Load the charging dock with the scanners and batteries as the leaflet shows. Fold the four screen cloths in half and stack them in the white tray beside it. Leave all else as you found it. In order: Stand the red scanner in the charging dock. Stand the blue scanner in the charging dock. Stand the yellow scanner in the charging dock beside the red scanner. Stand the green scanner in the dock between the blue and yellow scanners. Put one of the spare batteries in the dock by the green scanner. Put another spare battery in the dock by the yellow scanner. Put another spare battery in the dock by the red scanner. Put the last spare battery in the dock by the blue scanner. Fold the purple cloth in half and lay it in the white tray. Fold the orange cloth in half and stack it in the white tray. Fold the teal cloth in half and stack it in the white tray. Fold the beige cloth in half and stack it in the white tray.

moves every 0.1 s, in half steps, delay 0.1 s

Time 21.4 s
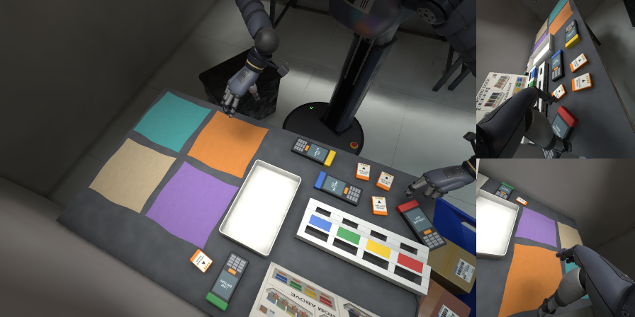C561 R495673398500600500419500442096t515488623i521606624m504606625r487607622l472604602e498619492 L639702325498596473600501500084t515503625i523405627m506404625r490460566l478461559e697659405

L492492452507466499500i500496498
L491494450504468500500i500496498
L492496459503476499500i500496498e491486470
L496498470503482499500i500496498
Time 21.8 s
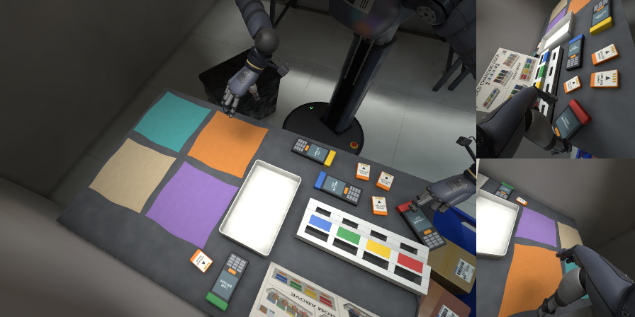C561 R495673398500600500419500442096t515488623i521606624m504606625r487607622l472604602e498619492 L638700315505598479597501524084t515503625i524405627m506404625r490460566l479461559e694657399

L499500486i500495498
hold
hold
Li501496498
Li501496498
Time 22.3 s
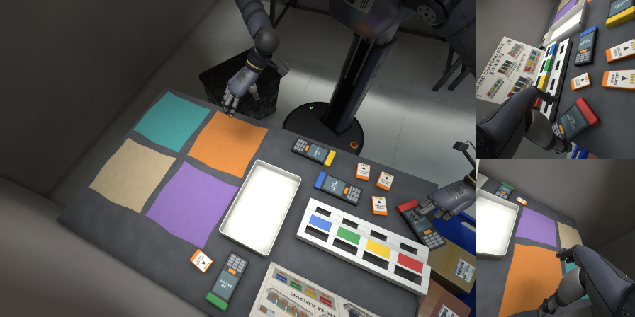C561 R495673398500600500419500442096t515488623i521606624m504606625r487607622l472604602e498619492 L637700312507598481595500532084t515503625i523404627m506404625r490460566l479461559e694655396

Li501496498
Li500496498
Li500496498
Li500496498
Li501496498
Li501496498
Li500496498
Li500496498
Li500495498
Li501495498
Li501495498
L498502499i500496498
L497514496500498500500i500496498
L498528495i500496498
L498542495500496500500i501496498
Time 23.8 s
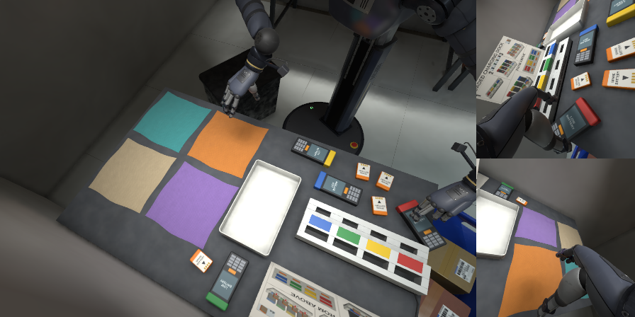C561 R495673398500600500419500442096t515488623i521606624m504606625r487607622l472604602e498619492 L637701311507598480595500532084t515503625i523405627m506404625r490460566l479461559e693656395

L497550494i501496498
L497554496500498500500i500496498
L500552500i500496498
L499542502i500496498
